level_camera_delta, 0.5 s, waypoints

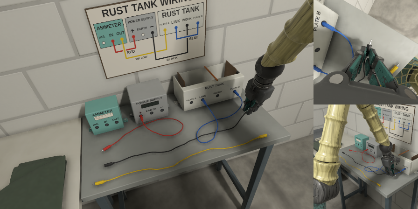R 326 617 664, -3 98 21, 45 20 -87, 10. Camera 1503, -7 64 77, 99 11 0

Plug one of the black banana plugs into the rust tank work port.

R467477529521437494490
